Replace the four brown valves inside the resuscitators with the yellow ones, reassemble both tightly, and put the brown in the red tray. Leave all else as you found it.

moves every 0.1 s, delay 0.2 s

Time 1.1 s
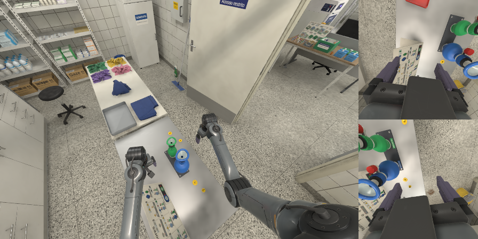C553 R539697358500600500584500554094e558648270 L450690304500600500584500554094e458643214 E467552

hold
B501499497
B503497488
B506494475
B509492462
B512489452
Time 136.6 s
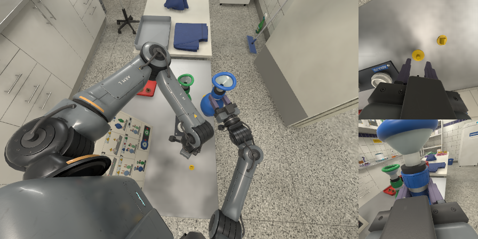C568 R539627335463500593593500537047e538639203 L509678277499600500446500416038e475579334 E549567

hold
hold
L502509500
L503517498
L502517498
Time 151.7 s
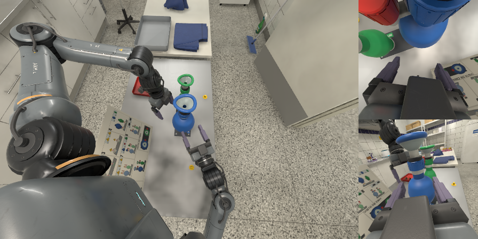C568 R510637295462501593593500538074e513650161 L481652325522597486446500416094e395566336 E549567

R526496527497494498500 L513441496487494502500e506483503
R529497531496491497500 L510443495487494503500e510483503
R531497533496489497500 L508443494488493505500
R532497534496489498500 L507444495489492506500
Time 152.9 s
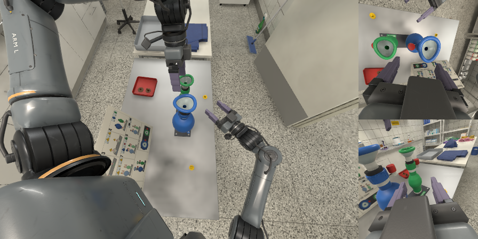C568 R536634323439514578579500561066e553634200 L502597331508596474485476404094e426526336 E549567

L534526525515501503500
L521518514509502502500
L509509506505501500500
R499500500 L502504502
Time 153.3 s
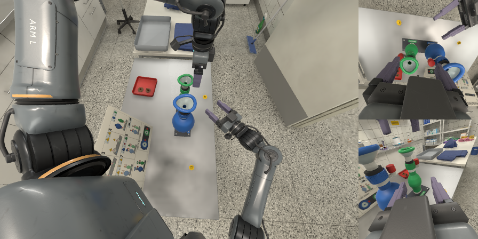C568 R536634323439514578579500561066e553634200 L518607344500600497487497401094e447521333 E549567

hold
L500501500500501500500
hold
hold
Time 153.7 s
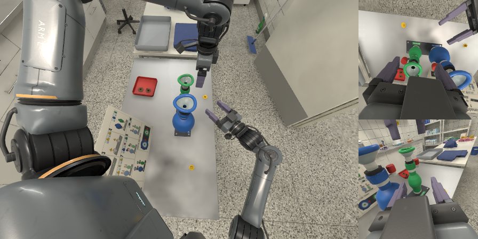C568 R536634323439514578579500561066e553634200 L519608345500600500486500401094e448522333 E549567

B500500507
B500500522
B500500536
B500500538
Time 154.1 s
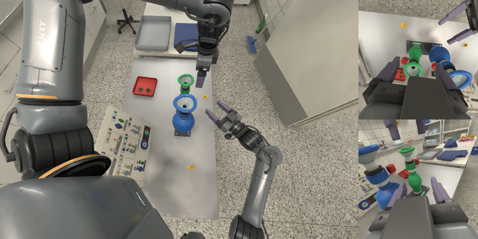C568 R536634323439514578579500561066e553634200 L519609345500600500486500401094e448522333 E549567

B500500527
L501500499
hold
hold
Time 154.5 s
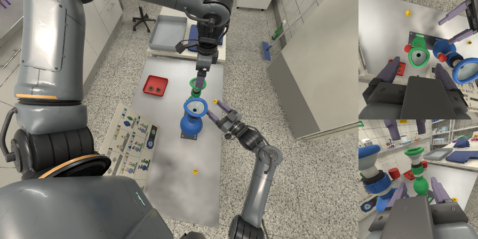C568 R536634323439514578579500561066e553634200 L519608345500600500486500401094e448522333 E549567

hold
hold
R504501503
R508503505
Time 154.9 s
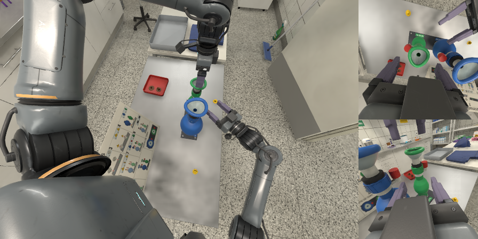C568 R536634323439514578579500561066e553634200 L519608345500600500486500401094e448522333 E549567

R500513507
R489523507
R483523509500500500500
R484516511
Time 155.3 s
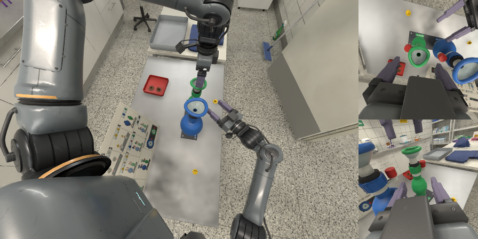C568 R538636325439514578579500561066e554633202 L519608345500600500486500401094e447522333 E549567

R489508512
R493504510
R496501505
hold
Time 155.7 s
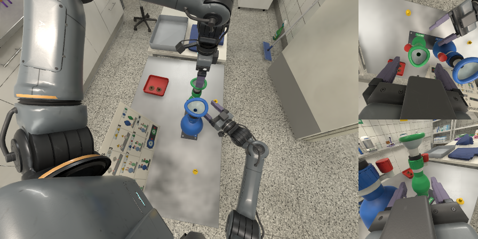C568 R531644330439514578579500561066e550633205 L519609345500600500486500401094e448522333 E549567

R500500500
hold
hold
hold
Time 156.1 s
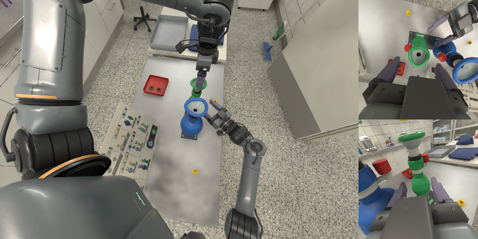C568 R530644331439514578579500561066e550633206 L519609345500600500486500401094e448522333 E549567

R491499512 L500517499500502500500
R482498525 L500532499500503500500
R479498527 L498531500500502500500
R483501522 L499522501
R489503515 L500517500
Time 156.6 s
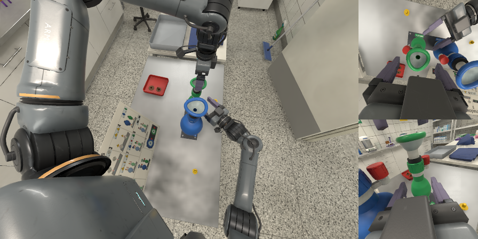C568 R526644336439514578579500561066e548631211 L519616344500600500483500401094e449525335 E549567

R492502511 L500514499
R493502509 L501510500e501509504
R493502509 L500507500e500511505
R494501507 L500503500
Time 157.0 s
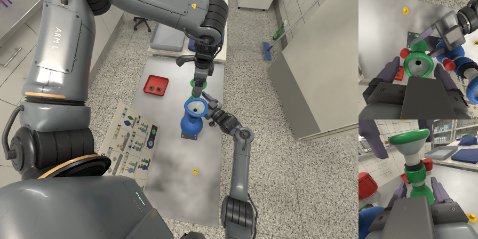C568 R520644343439514578579500561066e545628217 L519624345500600500483500401094e449529337 E549567

R497500505
L500500500
hold
R499500500500500500460 L500500500500500500460
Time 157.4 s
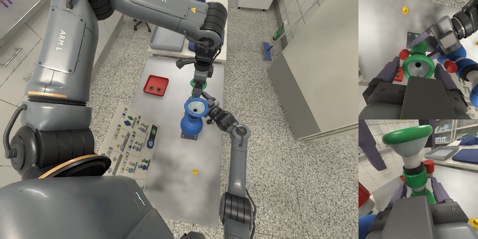C568 R518645347439514578579500561066e544626220 L519626345500600500483500401094e449532338 E549567

R499500500500500500460 L500500500500500500460
R500500500500500500460 L500500500500500500460
hold
R500500500500500500460 L500500500500500500460
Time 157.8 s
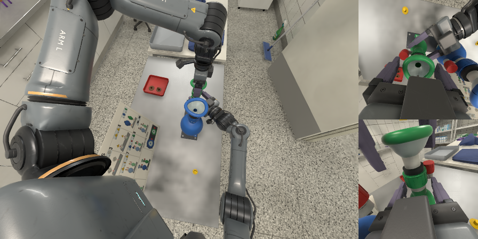C568 R518645347439514578579500561060e544626220 L519626345500600500483500401094e449532338 E549567

R500500500500500500460 L500500500500500500460
L500500499500500500490
L500500499499500500490
L500500499499500500490
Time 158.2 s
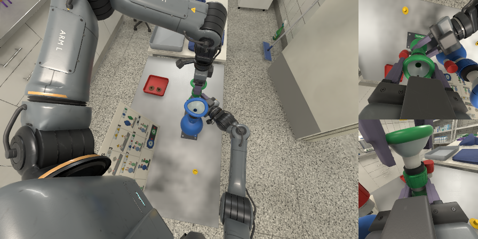C568 R518645347439514578579500561038e544626220 L519626345500600500483500401070e449532338 E549567

hold
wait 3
L500500500500506500500
L500499500500512500500
L500498499500515500500
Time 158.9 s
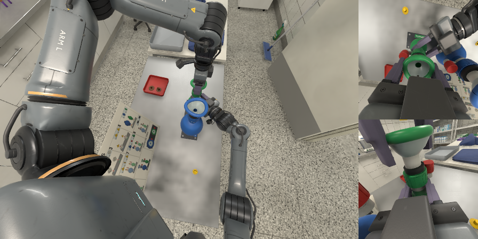C568 R518645346439514578579500561038e544626220 L519626345500600500483500401070e449532338 E549567

L500496500500513500500
L500495499499508500500
L500491500
L500488500500498500500
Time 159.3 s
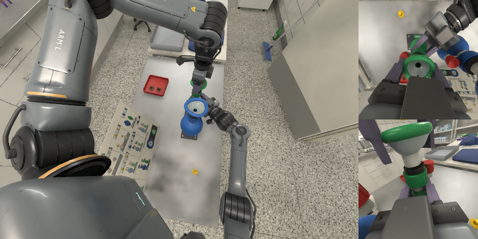C568 R518645347439514578579500561038e544626220 L519625345500600500463500407070e449531338 E549567

L500487500500496500500
L500490499500496501500
L500493500500496501500
L500496501500497500500
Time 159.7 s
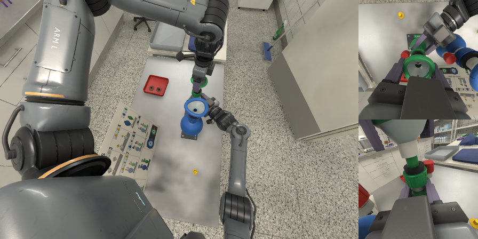C568 R518645347439514578579500561038e544626220 L519620344500600500466500406070e448529337 E549567

hold
L500500500
hold
hold
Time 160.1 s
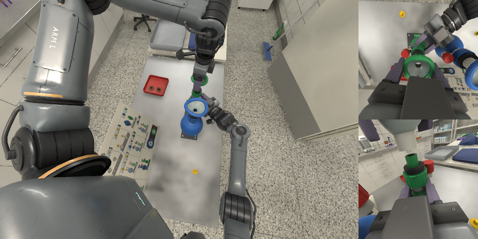C568 R518645347439514578579500561038e544626220 L519618344500600500469500405070e448529337 E549567

hold
L499490501e499492496
L497481501
L492483502
L485494505
L477511507
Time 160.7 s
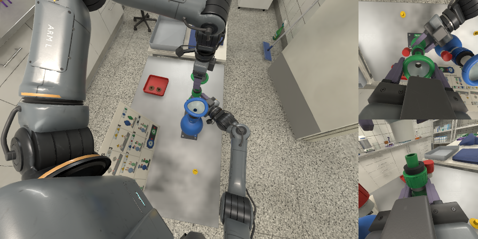C568 R518645347439514578579500561038e544626220 L519614345500600500469500405070e447526335 E549567

L472525509
L468537511500498500500
L468545511500497500500
L471552511500496500500e479533512
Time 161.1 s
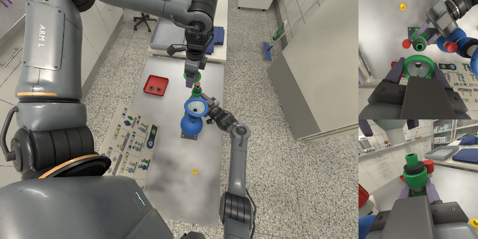C568 R518645347439514578579500561038e544626220 L509618348500600500469500405070e439529338 E549567

L476555511500495500500e484540512
L482557510500495500500e490541510
L487558509501495500500e494541508
L490559508501495499500e496541506
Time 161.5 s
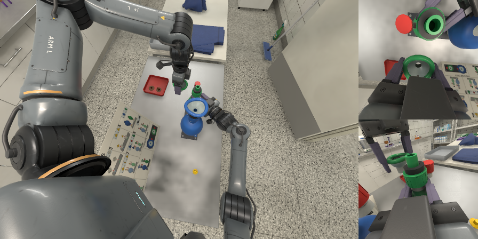C568 R518645347439514578579500561038e544626220 L497640352500600499475499403070e429543343 E549567

L492558507500496499500
L494554506500496500500
Re501500500 L497547504e507528501
L499534501501498499500e503524500
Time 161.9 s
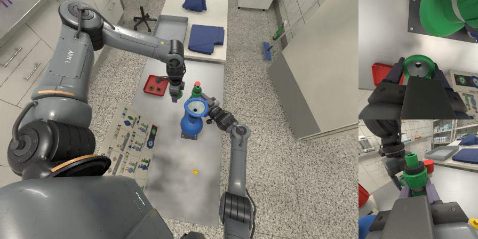C568 R518645347439514578579500561038e544626220 L491669356500600499482499402070e430563346 E549567

L499523500e504514500
L500515501
L501511500
L500507500
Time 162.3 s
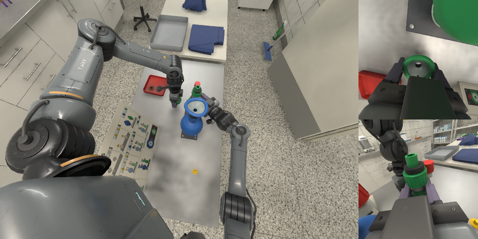C568 R518645347439514578579500561038e544626220 L491682357500600500485500401070e432570346 E549567

L500505500500500500524
hold
hold
hold
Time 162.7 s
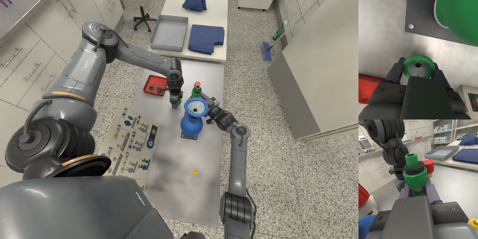C568 R518645347439514578579500561038e544626220 L491686357500600500485500401070e433571346 E549567

hold
hold
hold
hold
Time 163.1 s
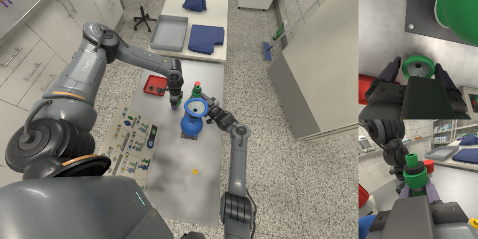C568 R518645347439514578579500561038e544626220 L491686357500600500485500401094e433572346 E549567

L500491500
L500482500500500500460
L500475501500500500460
L500472500499503500460
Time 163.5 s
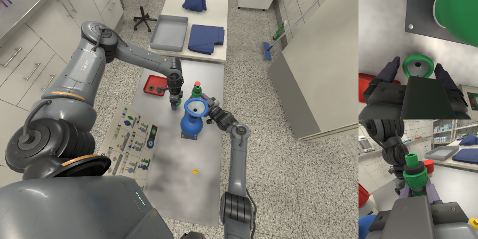C568 R518645347439514578579500561038e544626220 L491684357500600500485500401094e432571346 E549567

L501466500499519500500
L501463500500536501500e494478500
L502463499500545501460e498476499
L503465499500549500500e498478498
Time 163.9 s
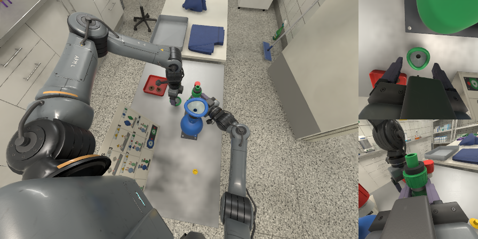C568 R518645347439514578579500561038e544626220 L491668357500600500458500409066e428563346 E549567

L503467499500550500500
L503468499500550501500
L504470499500550501500
L505471499500550500500
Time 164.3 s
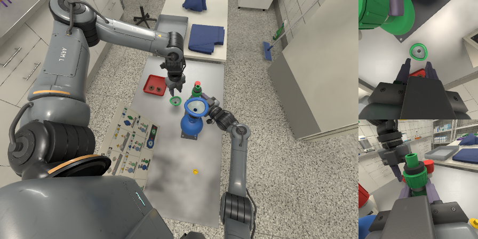C568 R518644347439514578579500561038e544626220 L492654356500600500411500454040e426555345 E549567

L505472499500550500500e501482497
L505473498500550500500e503479496
L508474497500550500500
L509474496500550501500
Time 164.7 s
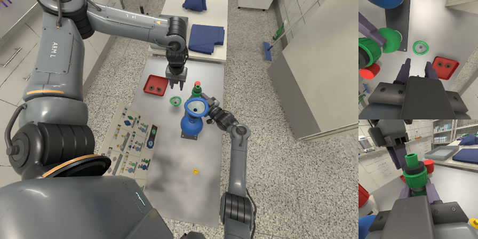C568 R518645347439514578579500561038e544626220 L494642356500600500404500528040e426548344 E549567

L511474495500550501500
L513475495499551500500
L515477494499551500500e512482495
L517478493500550500500e515480494
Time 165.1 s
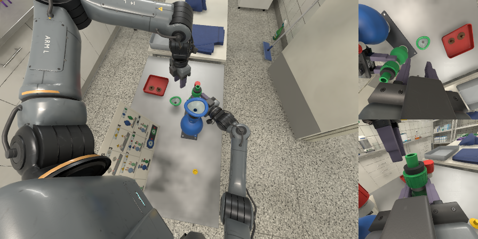C568 R518645347439514578579500561038e544626220 L498630354500600500451500587040e429541342 E549567

L519479491500550500500e517481493
L521481490500550500500e519482492
L524483489500549500500
L526485488500546500500
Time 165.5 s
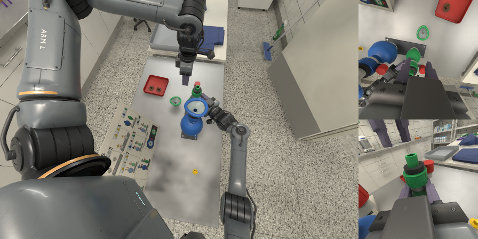C568 R518645347439514578579500561038e544626220 L506621350500600500525500597040e435533340 E549567

L524494489500540500500
L519504491500533500500
L511516494500525500500
L505523497500518500500
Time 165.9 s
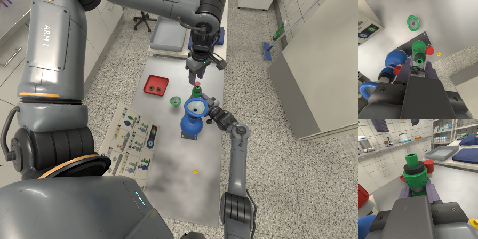C568 R518645347439514578579500561038e544626220 L518617345500600500582500557040e447527336 E549567

L502522499500509500500
L501517500500503500500e502514506
L500512500
L500507501
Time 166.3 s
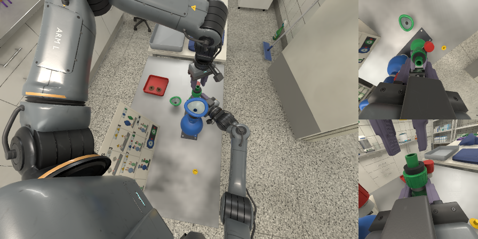C568 R518645347439514578579500561038e544626220 L519625344500600500591500542040e449529337 E549567

L500503501
hold
hold
hold
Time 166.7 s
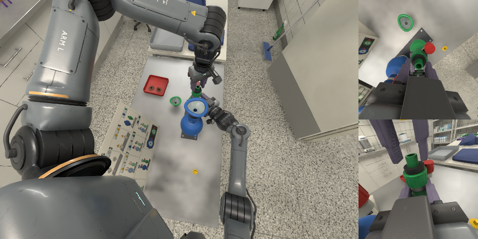C568 R518645347439514578579500561038e544626220 L519628345500600500591500542040e450533338 E549567

hold
L501502500500500500490
L501503500500500500460
L501503500
hold
L500500500
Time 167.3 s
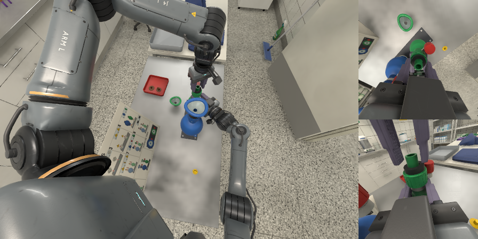C568 R518645347439514578579500561038e544626220 L519629345500600500591500542040e450533338 E549567

hold
hold
L500500500500496500500
L500500500500477500500
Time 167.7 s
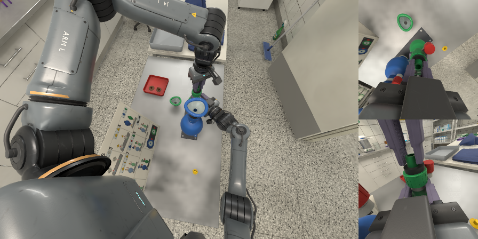C568 R518645347439514578579500561038e544626220 L519629345500600500591500542021e450533338 E549567

L500499500500456500500
L500499500500447500500
L500500500500446499500
L500499500500446499500e498507503
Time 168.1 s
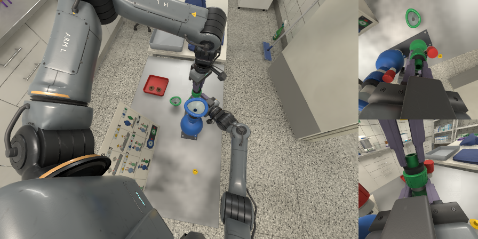C568 R518645347439514578579500562038e545626220 L519629345500600500564500577021e450535339 E549567

L500499500500446500500
L500500500500446500500e498505502
L500500500500446500500e500498499
L500500500500446500500
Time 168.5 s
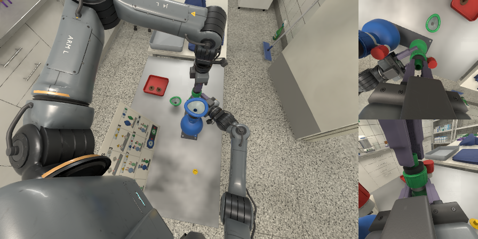C568 R518645347439514578579500561038e544626220 L519629345500600500487500599021e449539341 E549567

L500500499500446500500e500499500
L500500500501446500500e500497499
L500500500501446500500
L500500500500446500500e500500500
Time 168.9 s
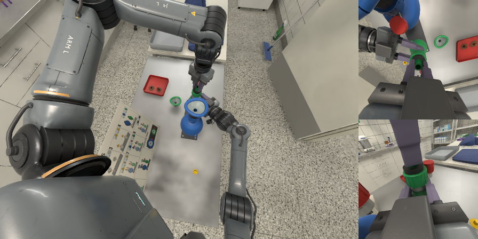C568 R518645346439514578579500562038e544626220 L519629345500600500419500558021e449539341 E549567

L500500500500446500500e500496499
L500500500500446500500
L500500499500447500500e500501500
L500500499500446500500e500497499
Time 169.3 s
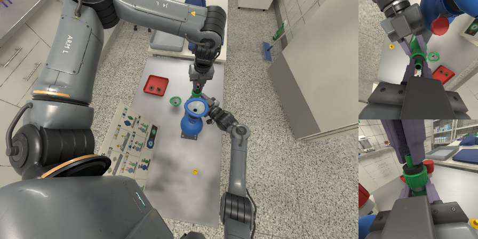C568 R518645347439514578579500561038e544626220 L519629345500600500402500480021e449538340 E549567

L500500500500446500500
L500500500500446500500e501500500
L500500500500446500500e501497499
L500500500500446500500
